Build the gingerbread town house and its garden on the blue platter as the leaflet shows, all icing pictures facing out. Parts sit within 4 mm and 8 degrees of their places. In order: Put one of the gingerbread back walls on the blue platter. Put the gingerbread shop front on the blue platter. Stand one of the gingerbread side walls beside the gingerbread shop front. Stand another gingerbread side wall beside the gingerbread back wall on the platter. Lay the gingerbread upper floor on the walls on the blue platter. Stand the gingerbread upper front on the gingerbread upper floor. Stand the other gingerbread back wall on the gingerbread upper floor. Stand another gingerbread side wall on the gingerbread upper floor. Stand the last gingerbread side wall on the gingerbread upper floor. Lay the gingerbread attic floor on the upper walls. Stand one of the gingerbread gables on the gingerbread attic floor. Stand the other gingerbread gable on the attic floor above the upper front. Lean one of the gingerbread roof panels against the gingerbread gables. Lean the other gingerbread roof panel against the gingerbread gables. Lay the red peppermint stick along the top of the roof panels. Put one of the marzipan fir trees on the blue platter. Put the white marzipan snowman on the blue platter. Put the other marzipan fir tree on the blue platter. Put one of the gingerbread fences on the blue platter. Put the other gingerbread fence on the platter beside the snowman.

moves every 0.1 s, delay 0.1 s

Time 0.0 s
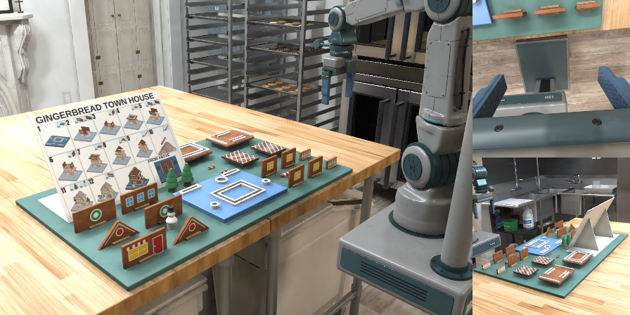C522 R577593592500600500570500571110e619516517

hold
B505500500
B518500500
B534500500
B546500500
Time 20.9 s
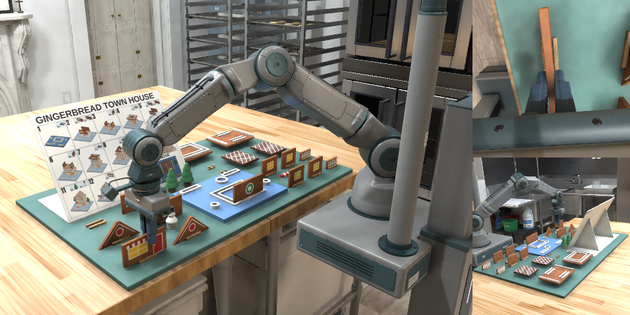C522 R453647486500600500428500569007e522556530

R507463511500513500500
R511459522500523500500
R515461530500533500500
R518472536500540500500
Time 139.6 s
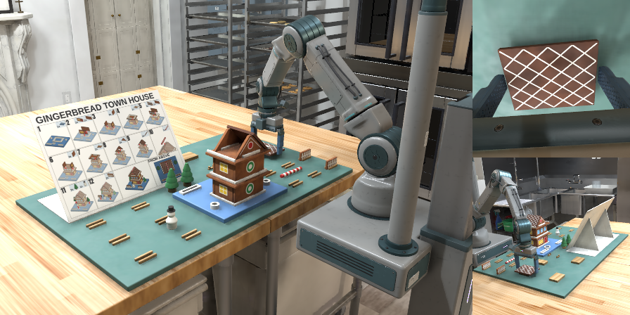C522 R529656653500600500573500431109e549546585

hold
R500499500500500500492
hold
hold
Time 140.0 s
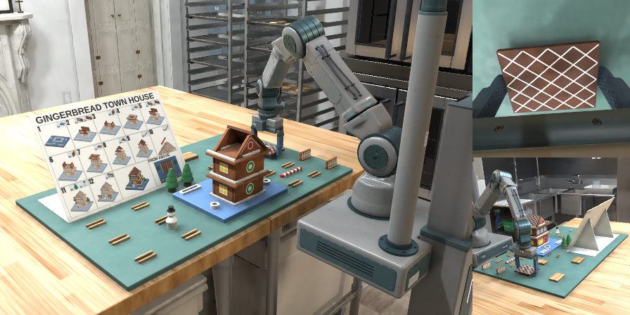C522 R529656653500600500573500431103e549546585

hold
R499494500
R497486498
R491473492502500499500
R483461484504500497500
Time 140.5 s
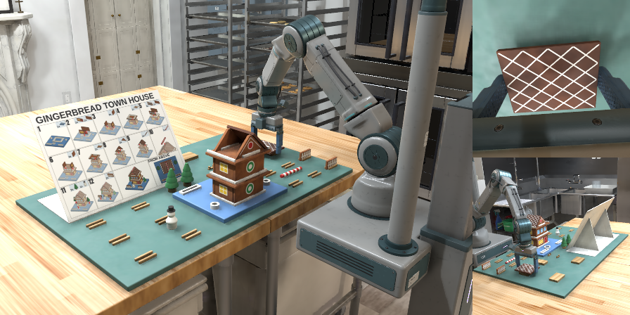C522 R527650652501600501573500431104e549543581

R472451473505500494500
R465446465507500493500
R463443459508500492500
R466442455509500491500
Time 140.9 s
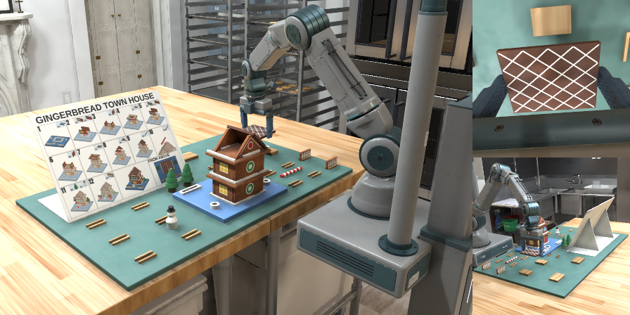C522 R516631640508599510573500431104e549534562

R469442454509500491500
R471443453509500491500
R476448451509500491500
R479455449508500491500
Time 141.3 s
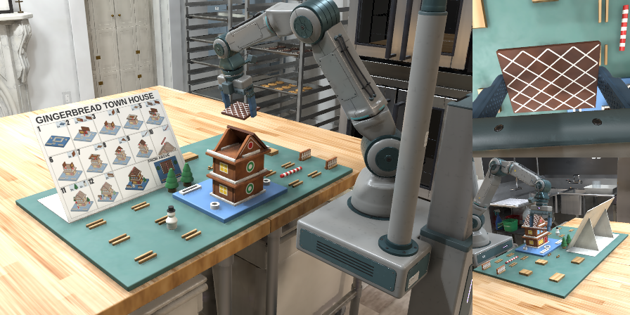C522 R503606620521595523573501432104e551529544

R483466448508501491500
R487477448509501491500
R491488445509500491500
R494496443508500491500
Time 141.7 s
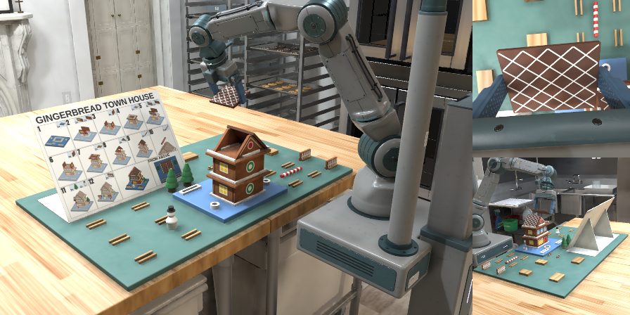C522 R496593597533588535572501431104e553528532

R498505443508500491500e498504469
R502514443509500491500
R505522444508500492500
R508527448507500493500
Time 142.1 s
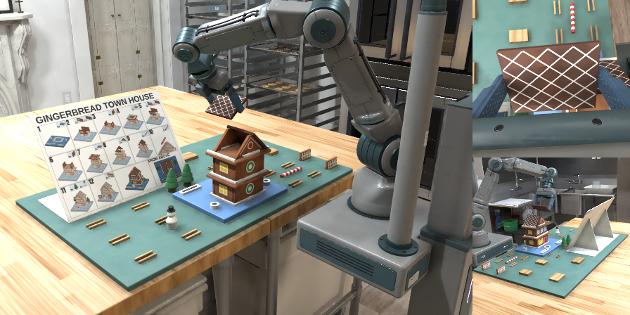C522 R496597572543578546573500431104e552530519

R508528461505501494500
R506525473504501496500
R503517487502500498500
R501510496
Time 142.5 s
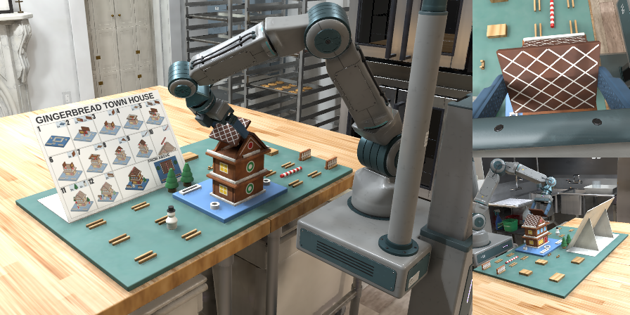C522 R499608557549570552572501431104e550533511

R501505500
R500502500
hold
R500500500
